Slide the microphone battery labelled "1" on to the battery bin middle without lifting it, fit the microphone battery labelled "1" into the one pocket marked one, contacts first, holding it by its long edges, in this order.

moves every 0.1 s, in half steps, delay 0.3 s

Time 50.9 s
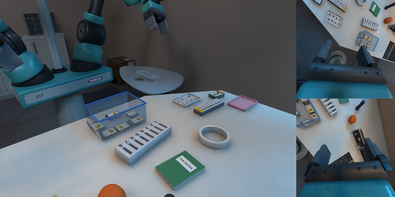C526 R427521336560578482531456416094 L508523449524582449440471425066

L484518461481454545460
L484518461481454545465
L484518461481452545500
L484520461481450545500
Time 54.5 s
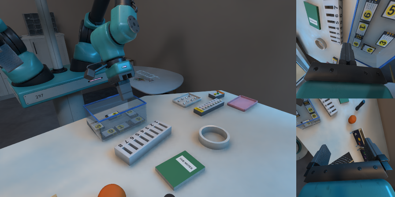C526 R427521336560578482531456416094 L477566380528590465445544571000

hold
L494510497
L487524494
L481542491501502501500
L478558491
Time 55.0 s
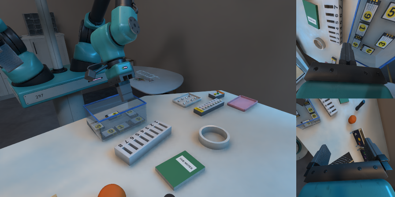C526 R427521336560578482531456416094 L477566379528590466444544570000

L481568494503502503500
L486570495
L493558496
L496542499501502501500
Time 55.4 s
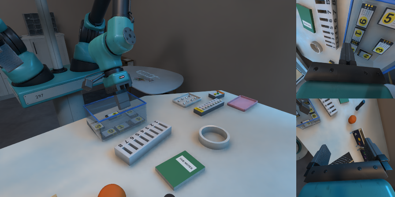C526 R427521336560578482531456416094 L474575378527590466444543571000

L500528500
L500524500500500500500
L497516503501500501500
L495506506504500504500
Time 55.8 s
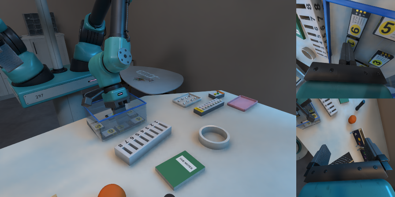C526 R427521336560578482531456416094 L472587377525591468444541572000

L489506515509500505500
L484506521513500509500
L483506525516500512500
L482506526518500513500
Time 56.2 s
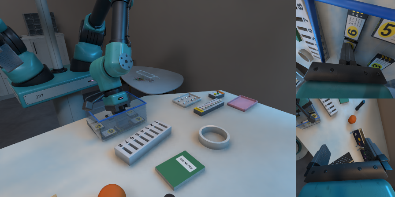C526 R427521336560578482531456416094 L471590378523592469444539573000

L483506522515502511500
L488506516510502509500
L493502510506500505500
L497496506
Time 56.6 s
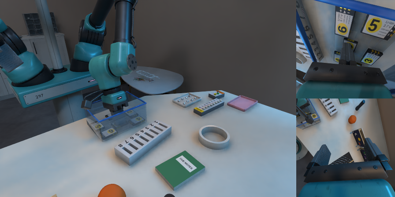C526 R427521336560578482531456416094 L468590382516596478441527576000

L499494501
hold
L500498500
hold
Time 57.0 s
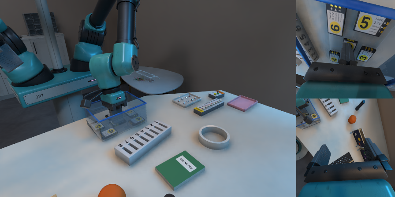C526 R427521336560578482531456416094 L466590385513598483440521577000

L500500500500500500540
L500496500507500495500
L499490501518498489500
L497488500525496485500
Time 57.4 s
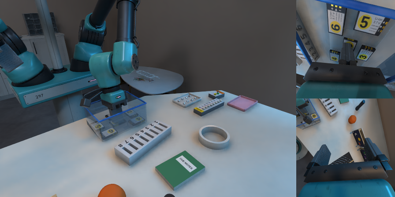C526 R427521336560578482531456416094 L466590385513598483441521578000

L499488499529496483500
L497486500530496481500
L494486500530496481500
L494492500530496481500
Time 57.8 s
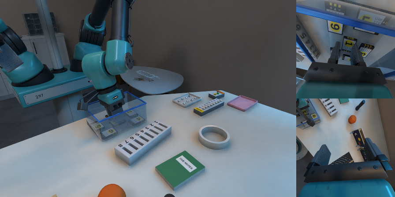C526 R427521336560578482531456416094 L466588385521598497441516579035

L494498500530498481500
L497500500526498483500
L497502500522498485500
L499504499515498489500
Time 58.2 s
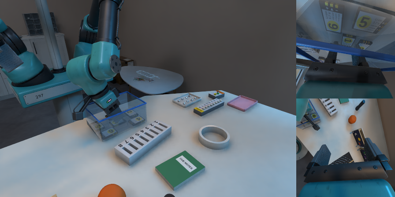C526 R427521336560578482531456416094 L465586385534592519440506580040

L499502499507498495500
hold
hold
L500508500500502500500
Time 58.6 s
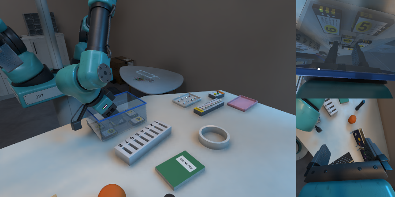C526 R427521336560578482531456416094 L464586385542585532439500579040

L500516503
L500520503500502500500
L501518501
L500512500
hold
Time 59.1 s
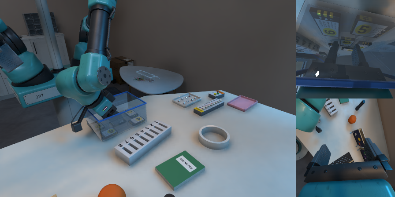C526 R427521336560578482531456416094 L464588385542585532439500579040

hold
L500502500500500500460
hold
hold
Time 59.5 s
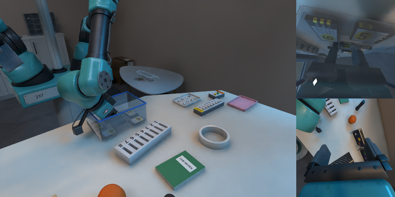C526 R427521336560578482531456416094 L464590385542585532440500580040

hold
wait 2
L499488501
L500470503497500503500
L504448504491500513500
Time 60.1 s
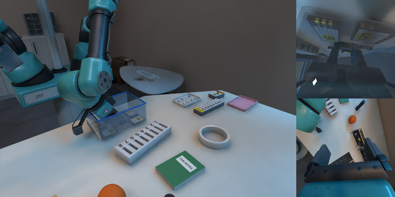C526 R427521336560578482531456416094 L464590385543585532440500580034

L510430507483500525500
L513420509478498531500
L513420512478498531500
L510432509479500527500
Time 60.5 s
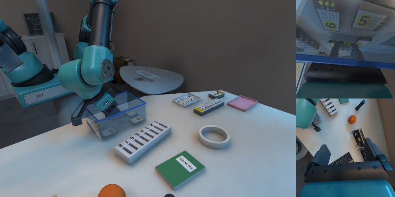C526 R427521336560578482531456416094 L465582386537589528440500580034

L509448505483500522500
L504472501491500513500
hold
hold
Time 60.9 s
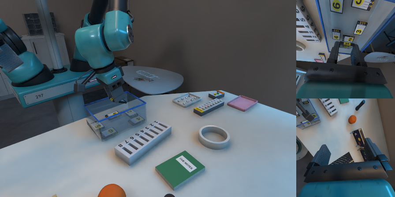C526 R427521336560578482531456416094 L467567388518598513440500580034

hold
L501490501491498498500
L503480503480496495500
L507472501471494493500
L511472499467494492500
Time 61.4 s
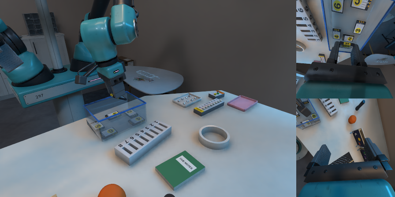C526 R427521336560578482531456416094 L468564388514598510440500580034

L517472496464494492500
L522476493463494493500
L526480491463496496500
L529486491464496498500
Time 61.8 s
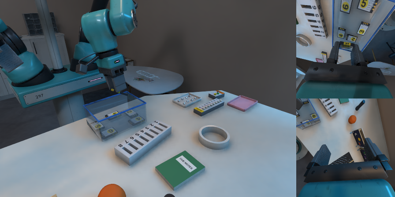C526 R427521336560578482531456416094 L469559388518598492437518576034

L532490491463496499500
L535494488463498502500
L538496488463500505500
L542500486462500509500
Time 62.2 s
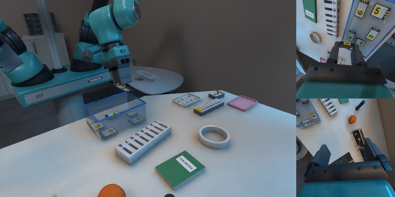C526 R427521336560578482531456416094 L475555386522592466435540565034

L545504486465502515500
L545506486470504519500
L536506490478506515500
L526506491486506512500
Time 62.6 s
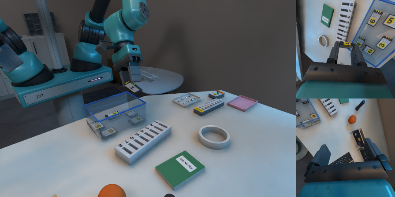C526 R427521336560578482531456416094 L483554384519580442433553552034

L522506490493504510500
L521506492495504512500
L518504492495504512500
L526510489494506516500
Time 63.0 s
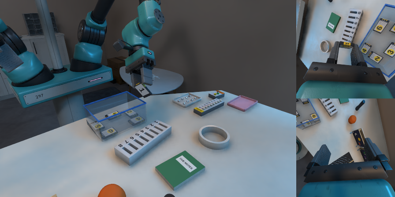C526 R427521336560578482531456416094 L490555381507570429428553545034

L539520484494510524500
L543528482499514531500
L540530482503516532500
L534534483507516534500
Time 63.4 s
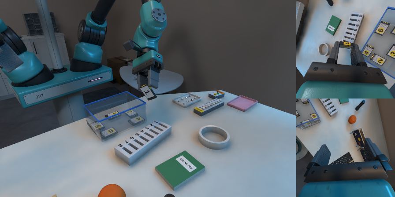C526 R427521336560578482531456416094 L495557379497567426425548546034

L529536486512514532500
L522536487513514528500
L518536489514514526500
L512530492513510522500
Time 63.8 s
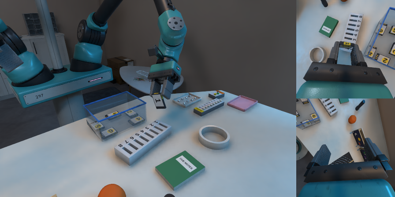C526 R427521336560578481531456416094 L503564376472565429422527556034

L508522494509508516500
L505514497506506511500
hold
hold
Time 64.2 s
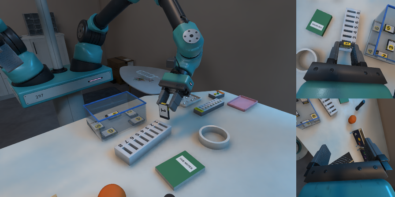C526 R427521336560578481531456416094 L507571373453565440424506565034

L497500500
L493508499
L489516498503502500500
L491516498
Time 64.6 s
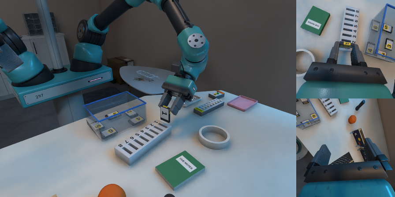C526 R427521336560578482531456416094 L508573373448564443426500567034

L496510499500502500500
L500508500
L500510500
L500510500
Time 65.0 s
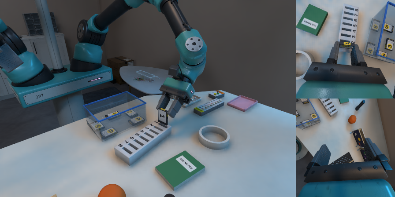C526 R427521336560578482531456416094 L506576373448565445427499568034

L500510500
L500506500
hold
hold
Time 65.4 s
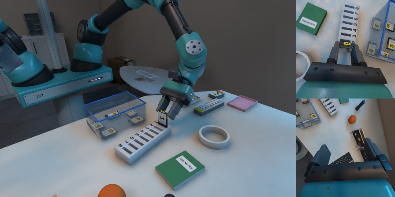C526 R427521336560578482531456416094 L506577373447565445427499569034

L500510500
L500518500
L500518500
L500512500
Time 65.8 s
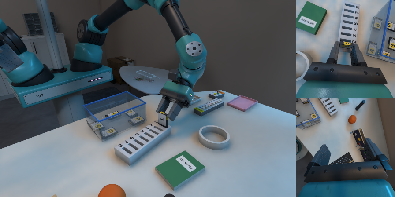C526 R427521336560578482531456416094 L506578373447565445427499569034

L500510500
L500510500
L500508500
L500504500
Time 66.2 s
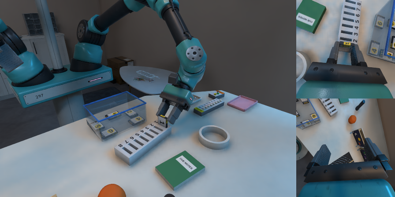C526 R427521336560578482531456416094 L506582373447565445427499568034

L500502500
hold
hold
L500500500500500500512
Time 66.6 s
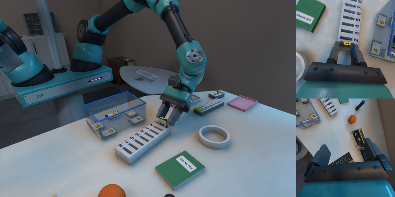C526 R427521336560578482531456416094 L506583373447565445427499568034

hold
hold
hold
L500498500500500500540
L503484505500500500540
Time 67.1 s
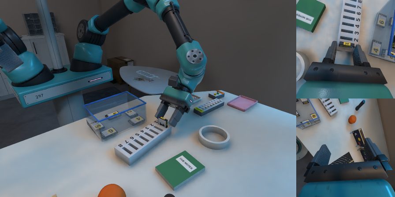C526 R427521336560578482531456416094 L506583373447564445427499568046

L506464511500500500539
L508436524
L506414535
L501406544
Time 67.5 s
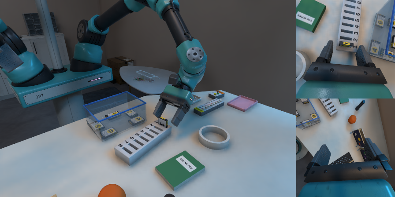C526 R427521336560578482531456416094 L507581374447564444427499568068

L494412546
L491430540
L493454529
L497478516
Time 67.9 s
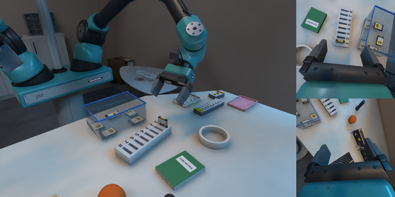C526 R427521336560578482531456416094 L507563382448564444427500568094

hold
hold
hold
L500500500
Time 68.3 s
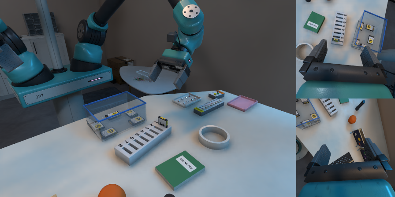C526 R427521336560578482531456416094 L506555387448565444427499568094

hold
hold
hold
hold
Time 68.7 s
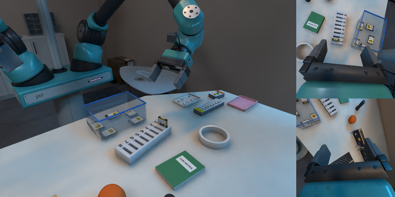C526 R427521336560578482531456416094 L506555387447564445427499568094

hold
hold
hold
hold
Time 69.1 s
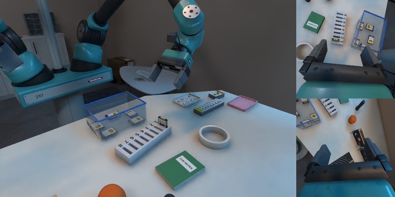C526 R427521336560578482531456416094 L506555387447564445427499568094

done
